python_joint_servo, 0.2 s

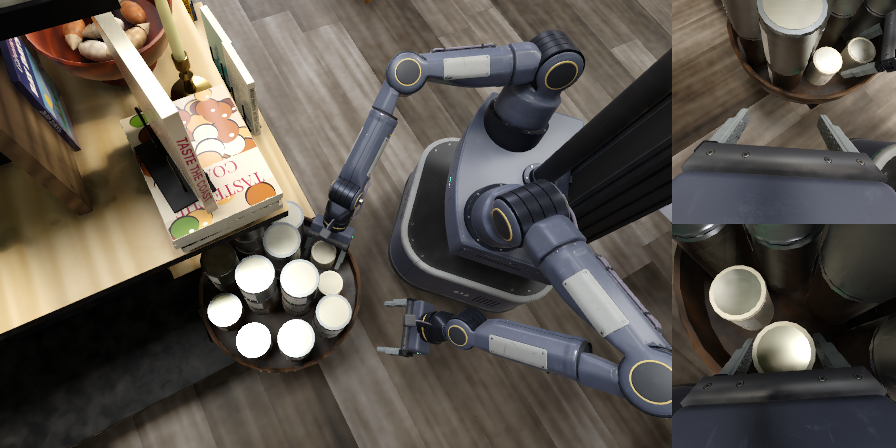R joints -16 105 38 59 107 -25 -12, 429 296 33, 4 54 -84, 100 -8 0, 84. L joints 130 56 57 133 28 -14 53, 224 442 139, 57 6 -82, 10 -100 0, 100. Torso joints 106. Camera 394 640 1158, 2 -37 -93, -95 -30 10
right.servo_j([-0.287, 1.841, 0.660, 1.033, 1.866, -0.430, -0.203])
right.gripper.move(0.084)
left.servo_j([2.268, 0.986, 0.995, 2.326, 0.485, -0.252, 0.932])
left.gripper.move(0.100)
torso.move(0.106)

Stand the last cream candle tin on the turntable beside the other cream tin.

right.servo_j([-0.287, 1.817, 0.658, 1.059, 1.864, -0.434, -0.186])
left.servo_j([2.262, 0.977, 0.993, 2.325, 0.493, -0.248, 0.935])
left.gripper.move(0.099)
